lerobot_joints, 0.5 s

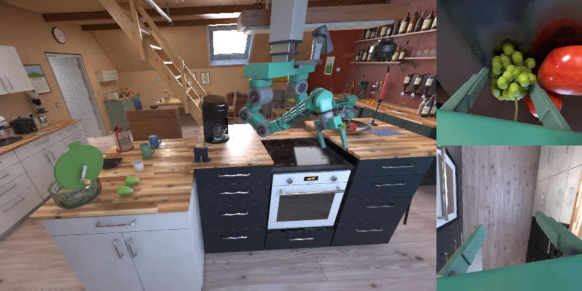R joints 2 -34 86 81 54 -139 159, 461 -251 357, 42 0 -91, 86 -30 40, 104. L joints 67 33 41 19 51 -131 85, 241 766 145, -4 -20 -98, 97 22 -8, 81. Torso joints 553. Base. Camera 689 -1192 753, -69 59 -42, 66 75 -4
{"right_j1.pos": 2.3, "right_j2.pos": -34.4, "right_j3.pos": 86.4, "right_j4.pos": 81.1, "right_j5.pos": 53.9, "right_j6.pos": -138.6, "right_j7.pos": 158.8, "right_grip.pos": 100, "left_j1.pos": 66.7, "left_j2.pos": 32.7, "left_j3.pos": 40.5, "left_j4.pos": 19.2, "left_j5.pos": 50.5, "left_j6.pos": -131.0, "left_j7.pos": 84.6, "left_grip.pos": 78, "t1.pos": 553.2, "forward.pos": 0.0, "left.pos": 0.0, "turn_left.pos": 0.0}

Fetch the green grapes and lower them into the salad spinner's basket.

{"right_j1.pos": 2.3, "right_j2.pos": -34.4, "right_j3.pos": 86.4, "right_j4.pos": 81.1, "right_j5.pos": 53.9, "right_j6.pos": -138.6, "right_j7.pos": 158.8, "right_grip.pos": 100, "left_j1.pos": 66.6, "left_j2.pos": 31.7, "left_j3.pos": 39.7, "left_j4.pos": 19.9, "left_j5.pos": 49.4, "left_j6.pos": -129.2, "left_j7.pos": 83.4, "left_grip.pos": 78, "t1.pos": 553.2, "forward.pos": 0.0, "left.pos": 0.1, "turn_left.pos": 0.0}
